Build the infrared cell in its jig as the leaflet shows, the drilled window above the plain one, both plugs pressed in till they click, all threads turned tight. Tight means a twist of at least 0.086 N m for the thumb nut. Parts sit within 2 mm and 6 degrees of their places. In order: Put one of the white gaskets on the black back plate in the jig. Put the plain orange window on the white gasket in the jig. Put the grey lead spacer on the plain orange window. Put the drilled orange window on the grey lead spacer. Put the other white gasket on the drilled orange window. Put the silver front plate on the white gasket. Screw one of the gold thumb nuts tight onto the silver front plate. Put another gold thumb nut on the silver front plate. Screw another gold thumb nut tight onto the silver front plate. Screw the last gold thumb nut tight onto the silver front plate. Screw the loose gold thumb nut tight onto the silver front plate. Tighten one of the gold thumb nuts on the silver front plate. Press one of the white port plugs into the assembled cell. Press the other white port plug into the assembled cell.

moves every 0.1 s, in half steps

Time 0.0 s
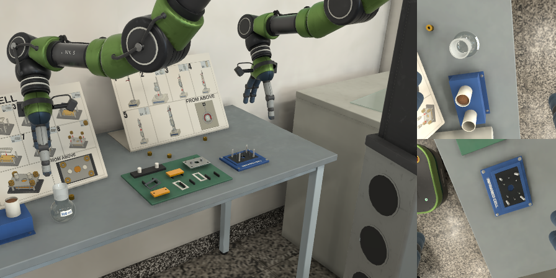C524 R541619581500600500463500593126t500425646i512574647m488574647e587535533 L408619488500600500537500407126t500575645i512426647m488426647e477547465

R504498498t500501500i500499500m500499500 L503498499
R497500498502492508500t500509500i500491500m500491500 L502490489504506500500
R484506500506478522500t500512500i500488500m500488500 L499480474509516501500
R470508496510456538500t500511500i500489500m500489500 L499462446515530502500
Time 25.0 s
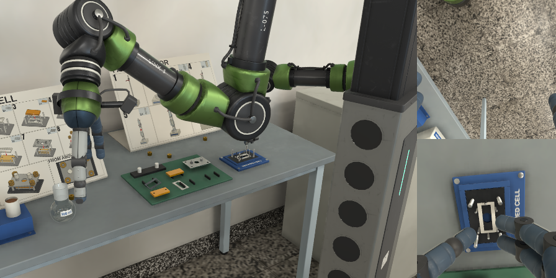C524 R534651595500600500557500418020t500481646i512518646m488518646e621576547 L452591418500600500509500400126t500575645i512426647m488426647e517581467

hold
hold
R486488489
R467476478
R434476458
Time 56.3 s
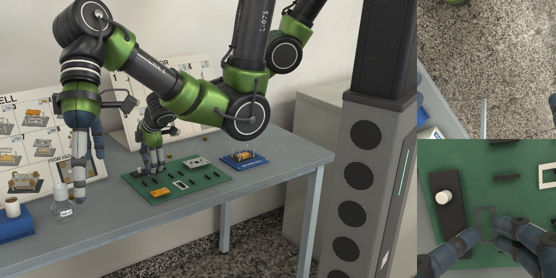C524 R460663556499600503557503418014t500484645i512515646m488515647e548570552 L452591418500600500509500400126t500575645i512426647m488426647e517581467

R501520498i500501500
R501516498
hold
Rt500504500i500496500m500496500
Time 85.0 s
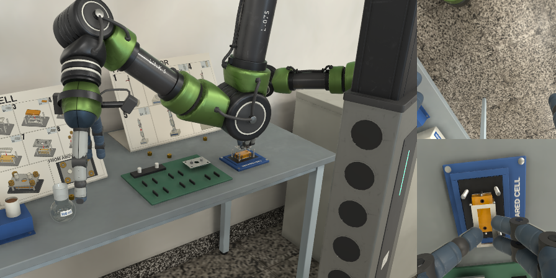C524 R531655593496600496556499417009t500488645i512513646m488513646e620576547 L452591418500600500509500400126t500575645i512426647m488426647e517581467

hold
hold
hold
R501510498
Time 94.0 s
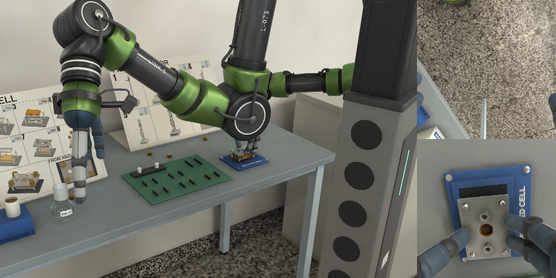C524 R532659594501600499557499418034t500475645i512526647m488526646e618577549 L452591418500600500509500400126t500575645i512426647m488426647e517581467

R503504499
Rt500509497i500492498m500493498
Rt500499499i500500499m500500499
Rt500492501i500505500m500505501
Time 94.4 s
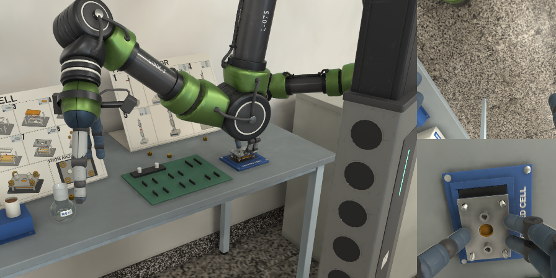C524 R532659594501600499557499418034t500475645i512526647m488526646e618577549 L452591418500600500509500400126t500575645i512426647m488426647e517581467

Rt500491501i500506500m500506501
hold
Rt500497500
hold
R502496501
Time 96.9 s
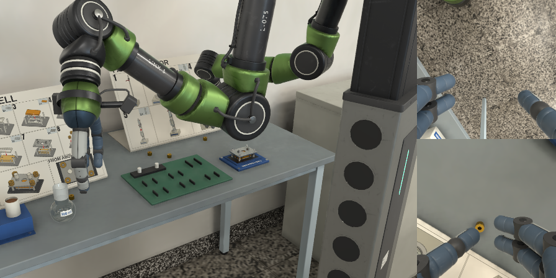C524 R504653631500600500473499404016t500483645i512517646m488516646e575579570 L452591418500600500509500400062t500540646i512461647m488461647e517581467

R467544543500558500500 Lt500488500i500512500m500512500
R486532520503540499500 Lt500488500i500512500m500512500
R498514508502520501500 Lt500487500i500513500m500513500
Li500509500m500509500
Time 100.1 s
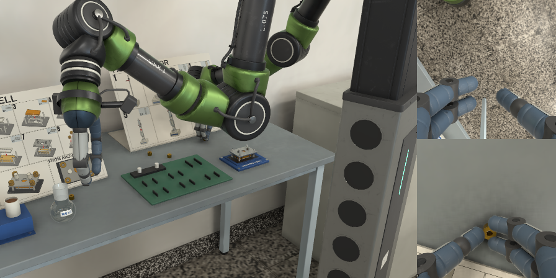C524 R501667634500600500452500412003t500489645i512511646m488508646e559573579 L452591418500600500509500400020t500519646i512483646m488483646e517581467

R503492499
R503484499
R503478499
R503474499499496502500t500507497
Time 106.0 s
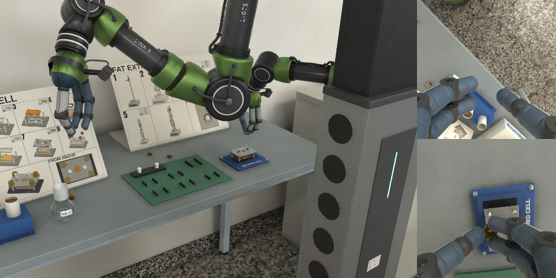C524 R535646603500600500555500416002t500490645i512510646m488508647e623581553 L434591467500600500477500403020t500519646i512483646m488483646e511581493

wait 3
R503500499e500494500 L503492499e500494500
Re497484501 L503482499e500484500
Re496472502 L503470499e500472500
Re493464503 L503462499e500462500
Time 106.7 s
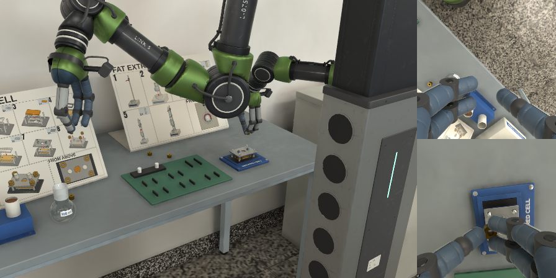C524 R535646603500600500555500416002t500490645i512510646m488508647e623578553 L434589467500600500477500403020t500519646i512483646m488483646e511579493

Re493458503 L503458499e500458500
Re493458503 L503458499e500456500
Re493462503 L503460499e500460500
Re493468503 L503468499e500468500
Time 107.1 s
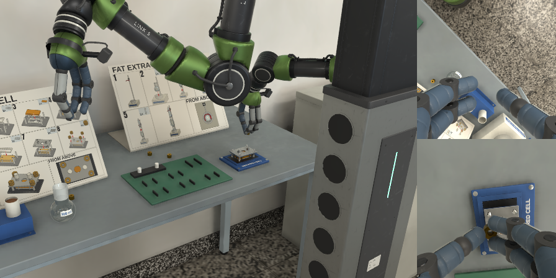C524 R535647603500600500555500416002t500490645i512510646m488508647e621571553 L434582467500600500477500403020t500519646i512483646m488483646e511571493

R503498499 L503478499e500478500
L503488499
hold
hold
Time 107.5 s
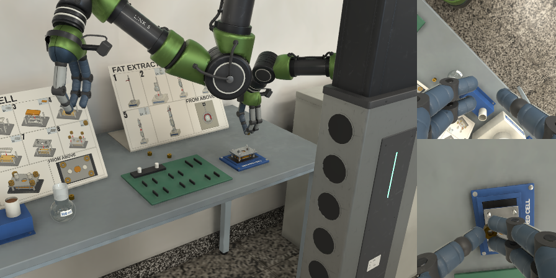C524 R535647603500600500555500416002t500490645i512510646m488508647e621569553 L434579467500600500477500403020t500519646i512483646m488483646e511569493

R501506498500492500500
R501516498500480500500
R501530498500466500500
R501538498502458501500
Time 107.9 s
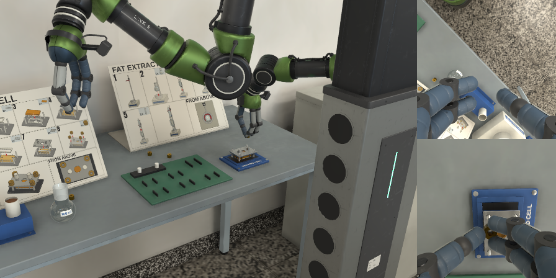C524 R535650603500600500565500424002t500490645i512510646m488508647e621569553 L434579467500600500477500403020t500519646i512483646m488483646e511569493

R498536499502458501500
R499528497502466501500
R500516500
R503506499499490502500
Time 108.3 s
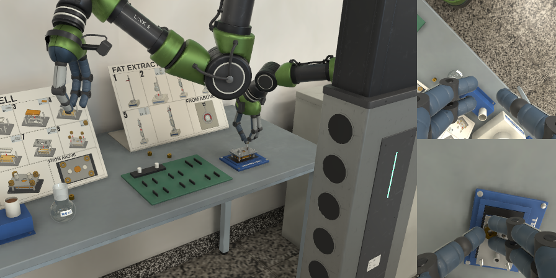C524 R535654603500600501578500437002t500490645i512510646m488508647e620569553 L434579467500600500477500403020t500519646i512483646m488483646e511569493

hold
hold
hold
hold
R503508499
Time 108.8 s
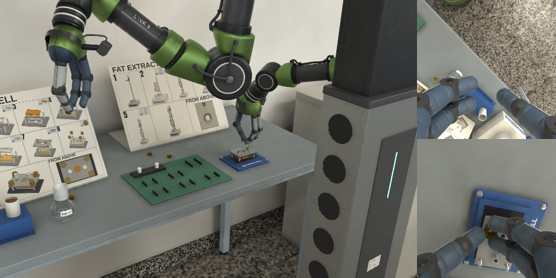C524 R535655603500600500579500438002t500490645i512510646m488508647e620569553 L434579467500600500477500403020t500519646i512483646m488483646e511569493

R503514499501502498500
R503518499
R500514500
hold
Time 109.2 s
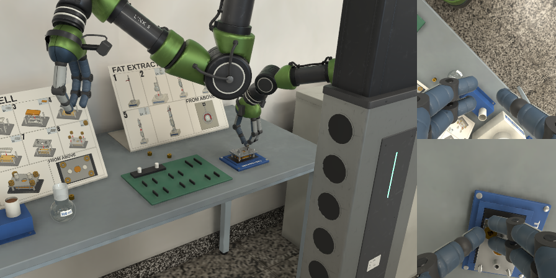C524 R535657603500600500578500438002t500490645i512510646m488508647e619569554 L434579467500600500477500403020t500519646i512483646m488483646e511569493

R503502499500504500500
R505502499500530500500
R505502499500558500500
R504502500500580500500
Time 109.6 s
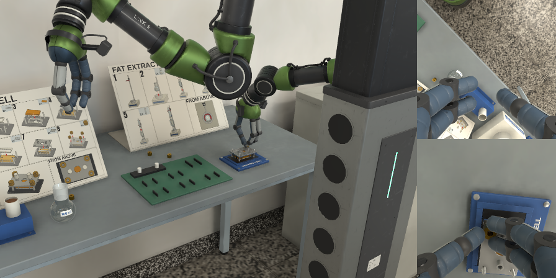C524 R535658603501600500569499427002t500490645i512509646m488508647e618569554 L434579467500600500477500403020t500519646i512483646m488483646e511569493

R504500500502602501500t500507497i500496498m500494497
R504500500502622501500t500508497m500493497
R506500501502638501500
R504500500502644501500
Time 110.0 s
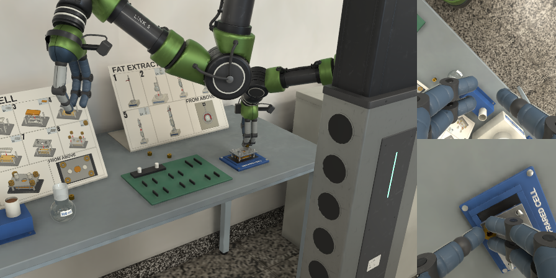C524 R536658603500600499509499400001t500490645i512508645m488508646e612569558 L434579467500600500477500403020t500519646i512483646m488483646e511569493

R505500499501646498500
R505500499501646498500i500496499
R504500498499646497500
R504500498499646497500
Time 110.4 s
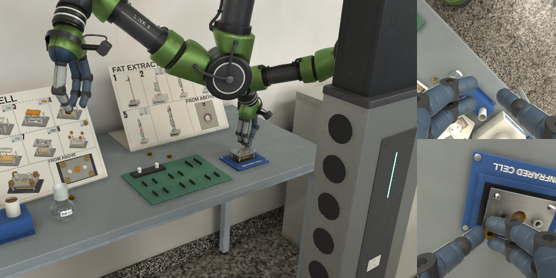C524 R536658603499600500430500428001t500490645i512508645m488508646e599568562 L434579467500600500477500403020t500519646i512483646m488483646e511569493

R503500495498646499500
R503500495498644499500
R503500495498644499500
R502498497498644499500
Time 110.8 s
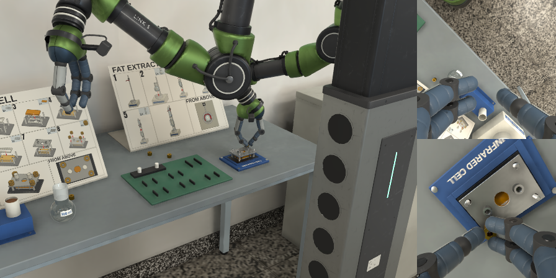C524 R536658602499600501400499505001t500490645i512508645m488508646e590566568 L434579467500600500477500403020t500519646i512483646m488483646e511569493

R500498496498646499500
R500500496497646501500
R499500497497646501500
R499500497497646501500
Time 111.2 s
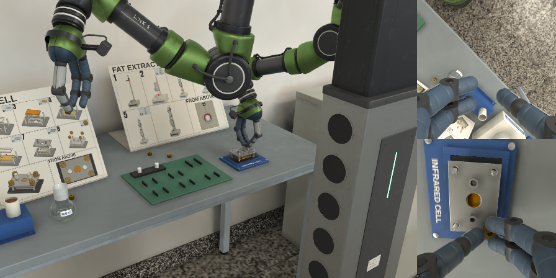C524 R536658602500600501431499572001t500490645i512508645m488508647e591566572 L434579467500600500477500403020t500519646i512483646m488483646e511569493

R498500499499646502500
R498500499499646502500
R498500499499646502500
R497500501498646503500
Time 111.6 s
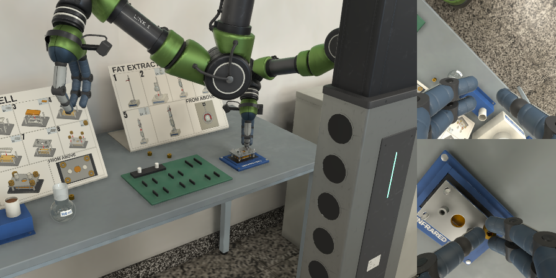C524 R535658602501600501509499600001t500490645i512508645m488508647e599568568 L434579467500600500477500403020t500519646i512483646m488483646e511569493

R499500502500646504500
R499500502501646503500
R501500503501646503500
R501500503501646503500
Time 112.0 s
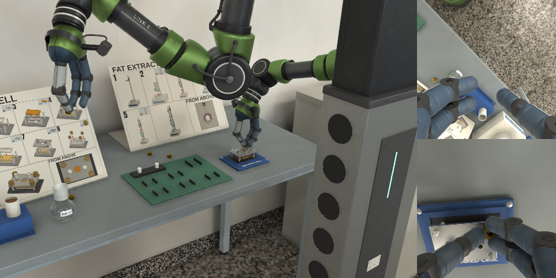C524 R535658602502600500587498549001t500490645i512507645m488508647e610569559 L434579467500600500477500403020t500519646i512483646m488483646e511569493

R501500503502632504500
R502500501502612504500
R503500502502596504500
R502500501502574504500
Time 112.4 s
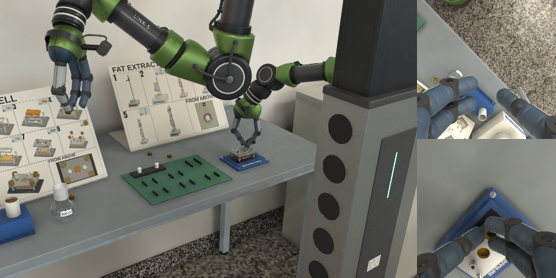C524 R535658603502600500599498487001t500490645i512507645m488508647e617569554 L434579467500600500477500403020t500519646i512483646m488483646e511569493

R502500501502544504500
hold
R503500499502506501500
hold
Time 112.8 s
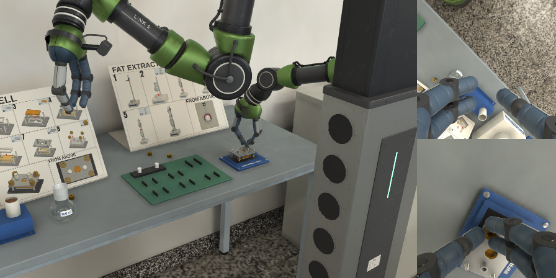C524 R535658603500600500593500462001t500490645i512507645m488508647e618569553 L434579467500600500477500403020t500519646i512483646m488483646e511569493

R501500498
hold
hold
R503496499t500506498i500498499m500494498
R501494498t500502499i500499499m500498499
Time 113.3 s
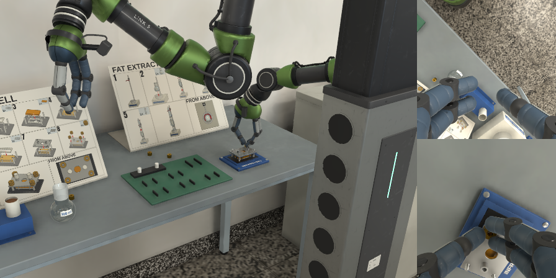C524 R535658603500600501592500462001t500490645i512507645m488509647e619569553 L434579467500600500477500403020t500519646i512483646m488483646e511569493

R501488498t500499500i500501500m500501500
R501486498500496500500t500498500i500502500m500502500
R503488499500470500500t500496500i500504500m500503500
R504494498498442499500t500497500i500503500m500503500
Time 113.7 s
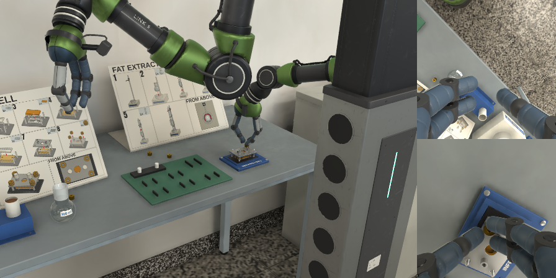C524 R535656603501600501594499466004t500488645i512509645m488510647e619569553 L434579467500600500477500403020t500519646i512483646m488483646e511569493

R501496498500420500500t500498500i500503501m500503500
R501498498499398502500t500499500i500502501
R501500498499378502500i500502501
R499498497499364502500
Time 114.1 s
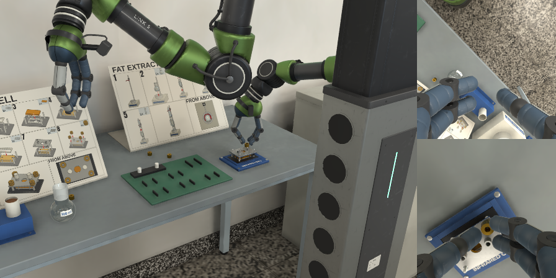C524 R535656602501600501599499512009t500486645i512512646m488513647e615569555 L434579467500600500477500403020t500519646i512483646m488483646e511569493

R499498497499356502500
R502498497497356501500
R504498498498354499500
R505498499498356499500
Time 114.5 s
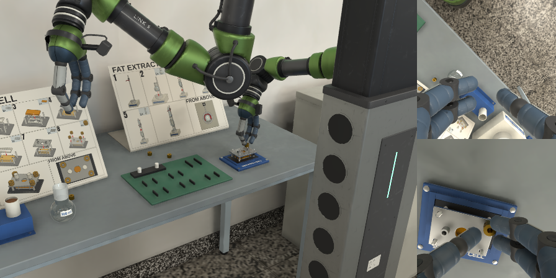C524 R535656602500600501558499582010t500486645i512513646m488513647e605569564 L434579467500600500477500403020t500519646i512483646m488483646e511569493

R507498500499356497500
R507498500499356497500
R507498500500354496500
R506498501500354496500
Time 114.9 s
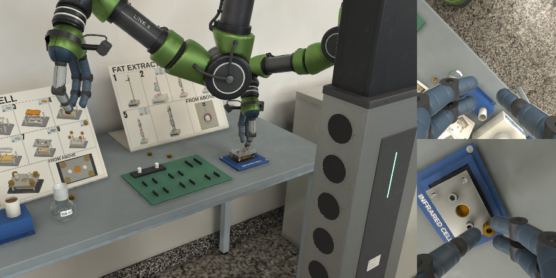C524 R536656602498600501476499597010t500486645i512513646m488513647e595567570 L434579467500600500477500403020t500519646i512483646m488483646e511569493

R505498503500356496500
R505498503500356496500
R505498503499356497500
R505498503501356498500
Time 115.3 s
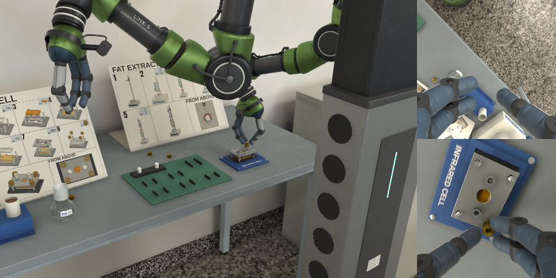C524 R536656602499600500406499535010t500486645i512513646m488513647e590566570 L434579467500600500477500403020t500519646i512483646m488483646e511569493

R504498505501356498500
R503500502501356498500
R501498503501354498500
R502498501503354499500
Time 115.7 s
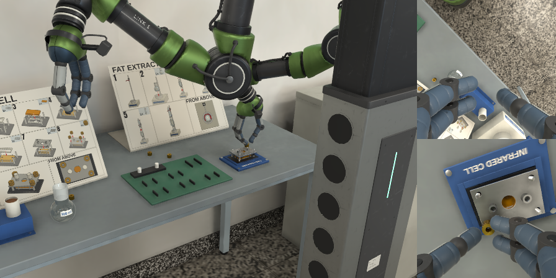C524 R536656603500600499407500462010t500486645i512513646m488513647e595568565 L434579467500600500477500403020t500519646i512483646m488483646e511569493

R501498503502356501500
R501500503502356501500
R499500502502356501500
R498500499501356503500
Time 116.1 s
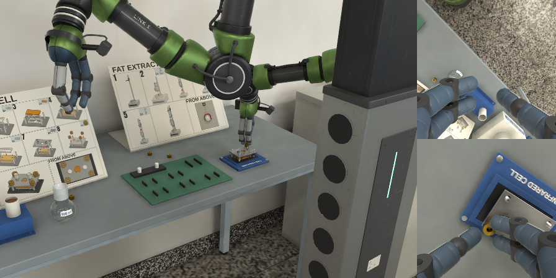C524 R536656603501600499468500405010t500486645i512513646m488513647e607569559 L434579467500600500477500403020t500519646i512483646m488483646e511569493

R499498497501356503500
R498498499501370503500
R498498499500388504500
R498498499500402504500
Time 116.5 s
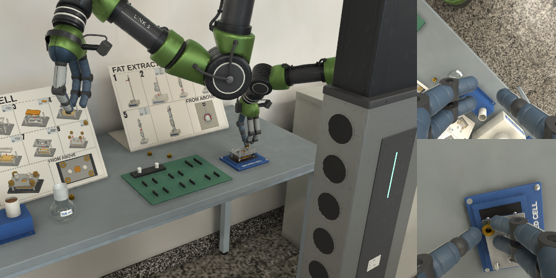C524 R535656603502600500548499412010t500486645i512513646m488513647e617569555 L434579467500600500477500403020t500519646i512483646m488483646e511569493

R500502500500428504500
R499508502502458504500m500498500
R502510501t500504501i500496501m500494500
R503508499
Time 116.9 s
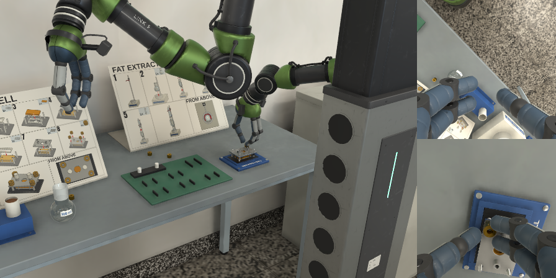C524 R535657603501600500578500437009t500486645i512513646m488513647e619569554 L434579467500600500477500403020t500519646i512483646m488483646e511569493

R503504499t500504500i500495500m500494499
Rt500506499i500494499m500500499
Rt500504499i500497499m500497499
Rt500506497i500496498m500494498
Rt500509496i500493497m500491497
hold
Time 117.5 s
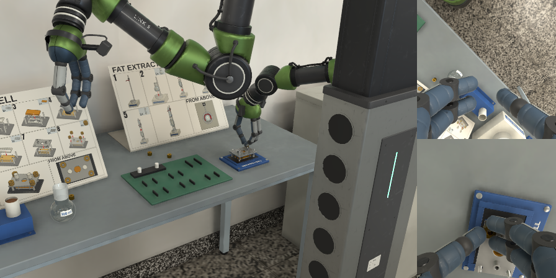C524 R535657603500600501578500438001t500491645i512509647m488509647e619569554 L434579467500600500477500403020t500519646i512483646m488483646e511569493

Rt500504498i500496498m500495498
Rt500504498
R503502499500506500500
R503502499498532499500
R504502500498560499500
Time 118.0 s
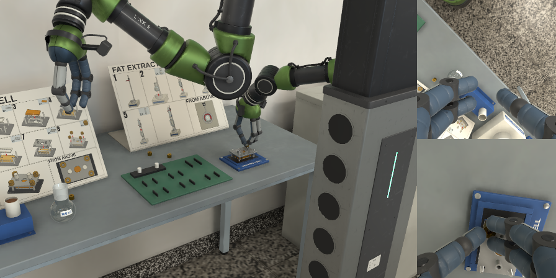C524 R535657603500600500572500431000t500491645i512508646m488507646e619569554 L434579467500600500477500403020t500519646i512483646m488483646e511569493

R504502500500584500500
R504502500502606501500
R506502501502624501500
R506500501503638499500
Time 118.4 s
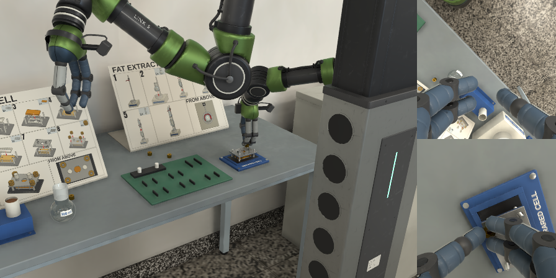C524 R535657603500600499518499402000t500490645i512508646m488506646e615569557 L434579467500600500477500403020t500519646i512483646m488483646e511569493

R506500501503644499500
R505500499501646498500
R505500499501648498500
R505500499501648498500
